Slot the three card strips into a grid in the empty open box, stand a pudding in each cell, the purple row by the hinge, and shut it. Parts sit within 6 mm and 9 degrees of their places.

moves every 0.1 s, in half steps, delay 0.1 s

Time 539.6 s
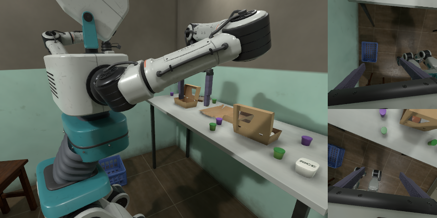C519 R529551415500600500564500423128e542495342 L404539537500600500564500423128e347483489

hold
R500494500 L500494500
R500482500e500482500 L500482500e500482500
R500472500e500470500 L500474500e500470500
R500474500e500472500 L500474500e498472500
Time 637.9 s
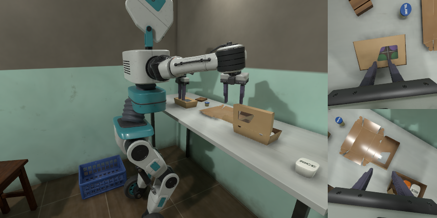C519 R596569469517597520575500434070e553507387 L534586565500600500545500411040e483522620

Re500500500 L489426495500500500540e500458500
L483414490500500500540
L477412489500500500540
L477424489500500502540
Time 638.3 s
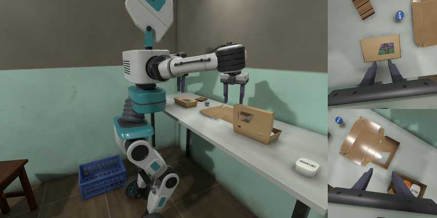C519 R596569469517597520575500434070e553507387 L531570563501600500545500411052e483514620

L479442490500500502540
L487468493500500500540
L496492496500502500526
hold
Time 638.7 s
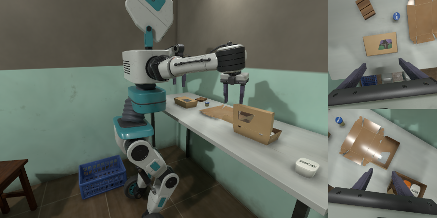C519 R596569469517596520575500434070e553507387 L527559561501600500545500411128e483508620

hold
hold
hold
hold
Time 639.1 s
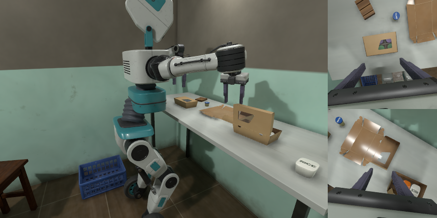C519 R596569469517596520575500434070e553507387 L527559561500600500545500411128e483508620

hold
hold
hold
hold
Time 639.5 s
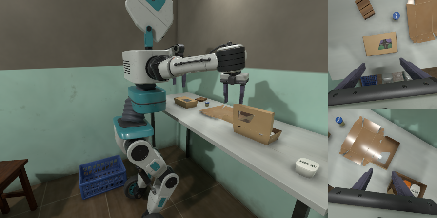C519 R596569469517596520575500434070e553507387 L527559561500600500545500411128e483508620

done
